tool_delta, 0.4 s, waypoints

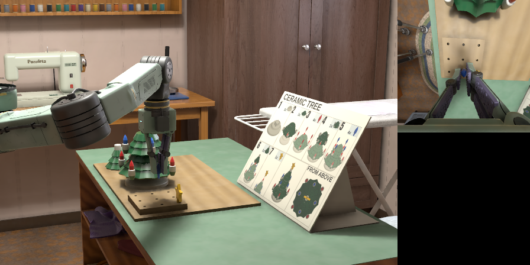R -104 420 1505, 1 100 0, 92 0 38, 10. Base. Camera 535, 0 22 98, 100 0 0

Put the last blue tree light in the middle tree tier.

R621516408500501479490
